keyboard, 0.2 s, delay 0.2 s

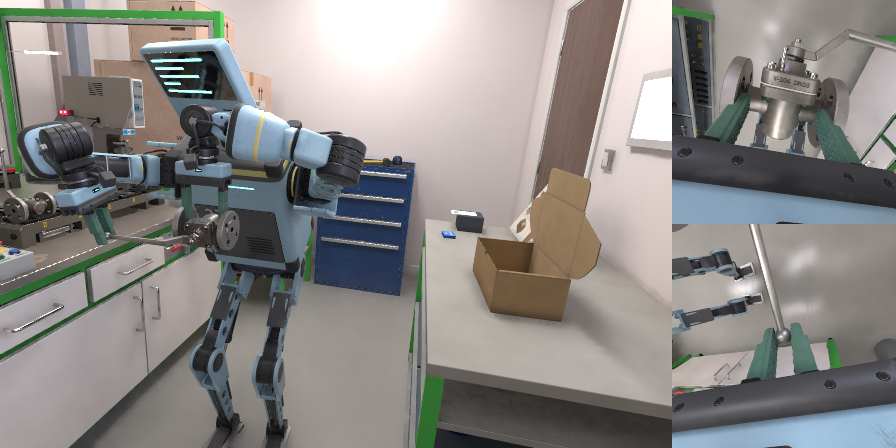R -487 289 833, 21 97 14, -21 18 -96, 17. L -282 239 877, 1 100 1, -98 1 20, 73. Base. Camera 485, 2 26 96, 100 -6 0

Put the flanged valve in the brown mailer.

R> x10 L> z36 B 1 0 1.0
